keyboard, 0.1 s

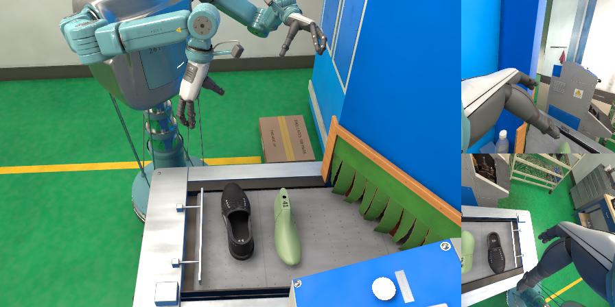R -82 633 762, 24 94 24, -67 34 -66, 96, tips 15 -12 123, 21 106 124, 4 106 125. L 190 632 1014, -23 50 -84, -82 36 44, 96, tips 15 12 123, 21 -106 124, 4 -106 125. Camera 1135, -2 73 69, 100 3 0

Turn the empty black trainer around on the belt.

R> f9 L> f9
